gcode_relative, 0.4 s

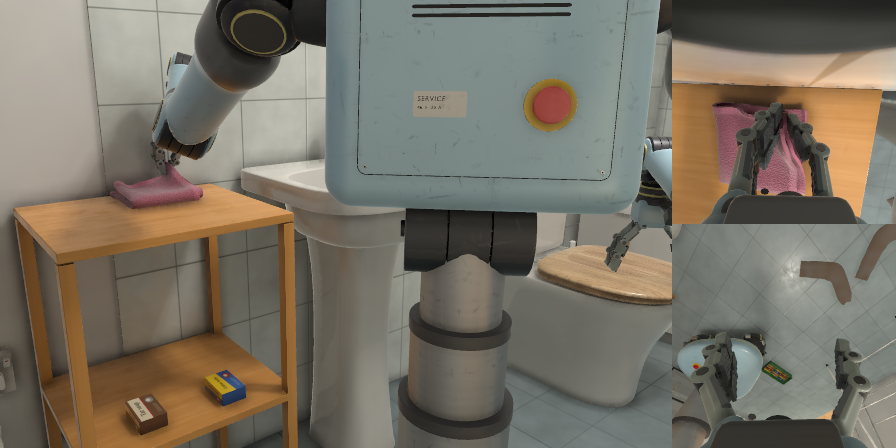R 486 -406 694, 0 0 -100, 0 -100 0, 104. L 579 622 858, 10 34 -94, 69 -70 -17, 5. Camera -648 70 1075, 96 12 -26, 13 -99 0

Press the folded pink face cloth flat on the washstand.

T2 G91 G1 X1.0 Y1.3 Z-16.9 A0.0 B0.0 C0.0 S0.0
